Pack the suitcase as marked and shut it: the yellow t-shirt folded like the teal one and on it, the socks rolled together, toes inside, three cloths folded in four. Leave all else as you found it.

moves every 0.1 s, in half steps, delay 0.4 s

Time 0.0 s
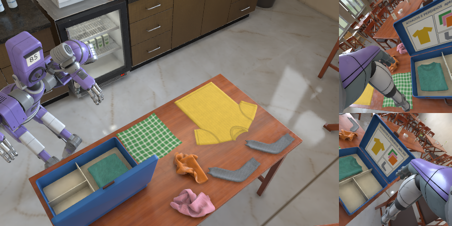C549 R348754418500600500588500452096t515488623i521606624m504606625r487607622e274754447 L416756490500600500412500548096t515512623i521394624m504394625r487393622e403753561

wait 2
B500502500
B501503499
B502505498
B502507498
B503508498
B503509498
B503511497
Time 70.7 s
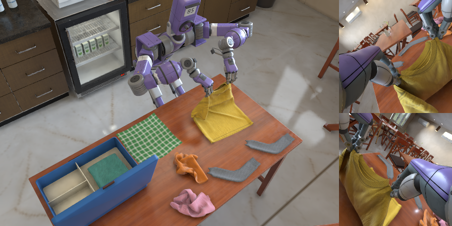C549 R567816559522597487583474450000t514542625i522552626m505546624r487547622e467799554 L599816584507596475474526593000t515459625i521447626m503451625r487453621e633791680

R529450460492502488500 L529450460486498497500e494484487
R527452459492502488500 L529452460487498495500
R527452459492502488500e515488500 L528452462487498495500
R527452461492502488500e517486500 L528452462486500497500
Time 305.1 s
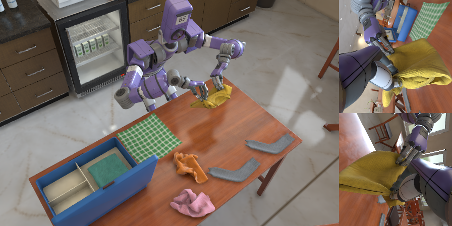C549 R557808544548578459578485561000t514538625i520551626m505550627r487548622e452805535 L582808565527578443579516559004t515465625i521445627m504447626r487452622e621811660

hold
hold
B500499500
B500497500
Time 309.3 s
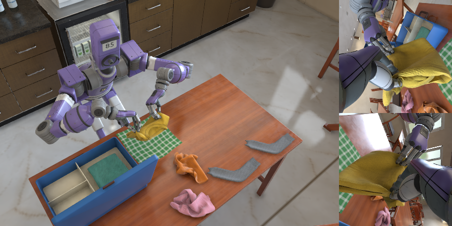C549 R467808484547578458578485561000t514538625i520551626m505550627r487548622e361805474 L492808505528578443579515559004t515465625i521445627m504447626r487452622e531811599

B498466500
B498468500
B498468499
B498470499
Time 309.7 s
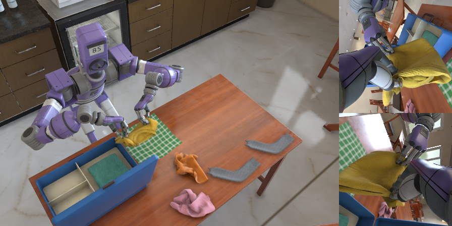C549 R451808474547578458578485560000t514538625i520551626m505550627r487548622e344805463 L476807495528578443579515559004t515465625i521445627m504447626r487452622e514811588

B498471500
B499473501
B499474500
B498476500
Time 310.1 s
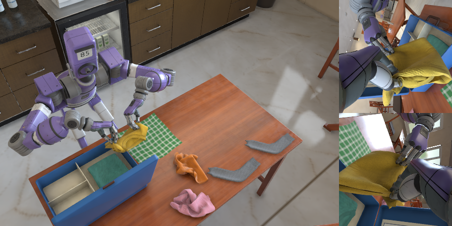C549 R439808466547578458578485560000t514538625i520551626m505550627r487548622e332805455 L464808487528578443579515559004t515465625i521445627m504447626r487452622e502811580

B498478500
B499479500
B499481500
B499483500
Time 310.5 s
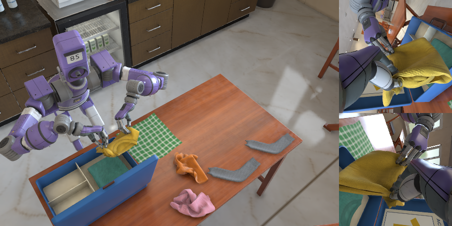C549 R429808459547578458578485560000t514538625i520551626m505550627r487548622e323805449 L455808480528578443579515559004t515465625i521445627m504447626r487452622e493811574

B499485500
B499487500
B499489500
B500491500
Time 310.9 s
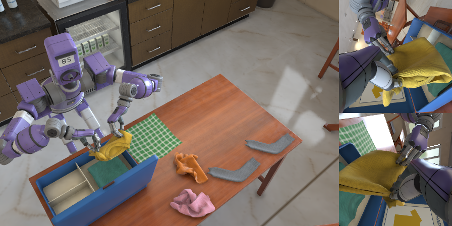C549 R422808454547578458578485560000t514538625i520551626m505550627r487548622e316805444 L447808475528578443579515559004t515465625i521445627m504447626r487452622e485811569

B500493500
B500495500
B500497500
hold
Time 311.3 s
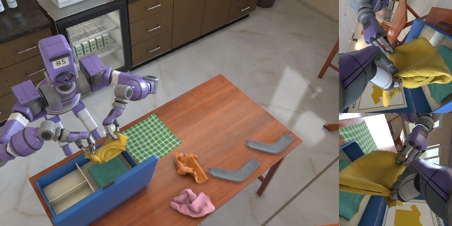C549 R417808451547578458578485560000t514538625i520551626m505550627r487548622e312805441 L442808473528578443579515559004t515465625i521445627m504447626r487452622e481811566

hold
hold
hold
hold
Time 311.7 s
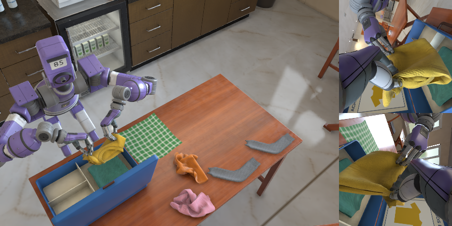C549 R416808450547578458578485560000t514538625i520551626m505550627r487548622e310805440 L441808471528578443579515559004t515465625i521445627m504447626r487452622e480811565

hold
hold
hold
hold
